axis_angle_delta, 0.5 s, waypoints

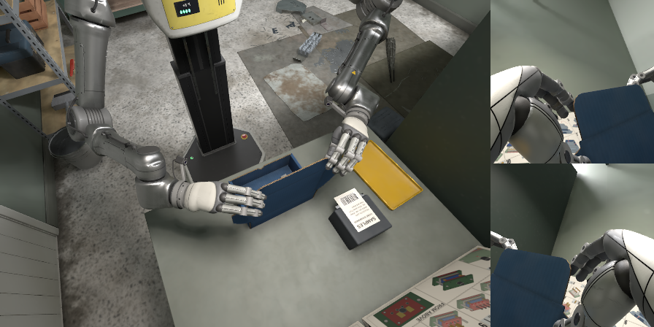R 677 -111 232, 38 77 -50, 51 28 81, 62, tips 12 12 134, 25 90 135, 7 90 135, -12 90 131. L 676 107 230, 39 -77 -50, -52 27 -81, 61, tips 12 -12 134, 25 -89 136, 6 -90 135, -11 -90 131. Base. Camera 876 -201 766, -47 19 -86, 43 90 -3

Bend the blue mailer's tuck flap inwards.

right position: 0.1 0.7 0.3; rotation: -0.79 -0.38 0.48 11.1; gripper: 6.2; thumb: 0.0 0.0 0.0; index: 0.0 0.0 0.0; middle: 0.0 0.0 0.0; ring: 0.0 0.0 0.0
left position: 0.1 -0.6 0.4; rotation: 0.81 -0.36 -0.46 11.0; gripper: 6.2; thumb: 0.0 0.0 0.0; index: -0.1 0.0 0.0; middle: 0.0 0.0 0.0; ring: 0.0 0.0 0.0
